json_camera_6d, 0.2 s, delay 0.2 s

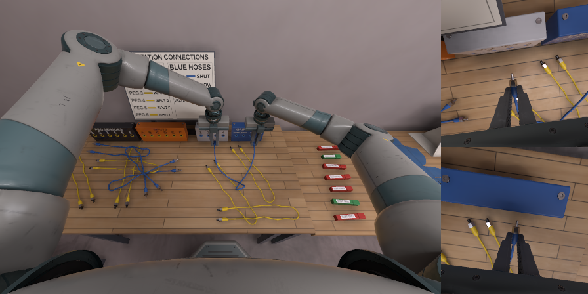R 179 -23 821, 0 61 79, 100 1 0, 12. L -29 -20 771, 0 60 80, 100 0 0, 12. Base. Head 0 52. Camera 701, 0 -61 -79
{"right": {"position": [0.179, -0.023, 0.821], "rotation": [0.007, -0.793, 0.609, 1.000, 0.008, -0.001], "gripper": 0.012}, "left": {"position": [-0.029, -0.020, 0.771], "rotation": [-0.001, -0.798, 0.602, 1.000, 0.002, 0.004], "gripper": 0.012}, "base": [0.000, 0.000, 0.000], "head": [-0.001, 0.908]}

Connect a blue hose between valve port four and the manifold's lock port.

{"right": {"position": [0.178, -0.024, 0.825], "rotation": [0.007, -0.797, 0.604, 1.000, 0.008, -0.001], "gripper": 0.000}, "left": {"position": [-0.029, -0.020, 0.772], "rotation": [0.001, -0.798, 0.603, 1.000, 0.004, 0.004], "gripper": 0.000}, "base": [0.000, 0.000, 0.000], "head": [-0.002, 0.908]}
